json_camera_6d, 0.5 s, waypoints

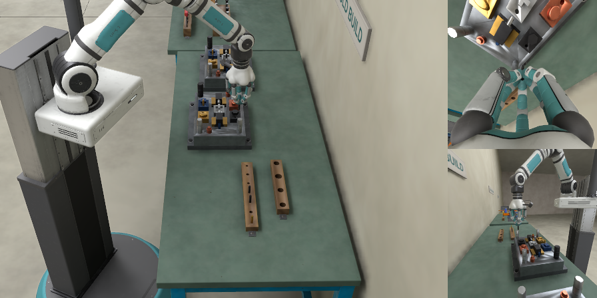R 60 -186 1971, -1 77 64, 97 16 -17, 1, tips 0 -9 146, 9 -3 147, 5 7 148, -5 7 147, -8 -3 147. Base. Camera 2164, 1 -77 -64
{"arm": {"position": [0.060, -0.186, 1.971], "rotation": [0.231, -0.617, 0.752, 0.973, 0.156, -0.171], "gripper": 0.001, "thumb": [0.000, -0.009, 0.146], "index": [0.009, -0.003, 0.147], "middle": [0.005, 0.007, 0.148], "ring": [-0.005, 0.007, 0.147], "little": [-0.008, -0.003, 0.147]}, "base": [0.000, 0.000, 0.000]}

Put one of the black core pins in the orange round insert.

{"arm": {"position": [0.046, -0.255, 2.070], "rotation": [0.229, -0.622, 0.749, 0.973, 0.158, -0.167], "gripper": 0.020, "thumb": [0.000, 0.010, 0.132], "index": [-0.020, 0.006, 0.123], "middle": [-0.015, -0.018, 0.123], "ring": [0.013, -0.017, 0.124], "little": [0.023, 0.008, 0.123]}, "base": [0.000, -0.001, 0.000]}
